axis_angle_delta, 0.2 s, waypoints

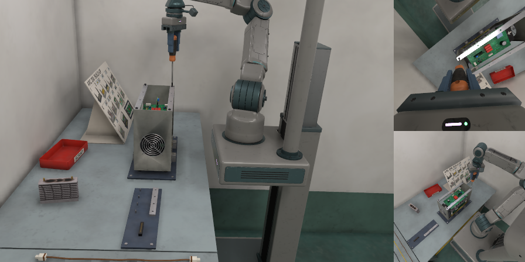R 340 -182 404, -1 0 -100, 51 86 0, 33. Base. Camera 320 1250 639, -6 -92 -38, -100 4 6

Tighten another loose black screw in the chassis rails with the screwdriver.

position: 0.1 -0.1 -0.3; rotation: 0.00 -0.02 -1.00 9.4; gripper: 2.2
base: 0.0 0.0 0.0
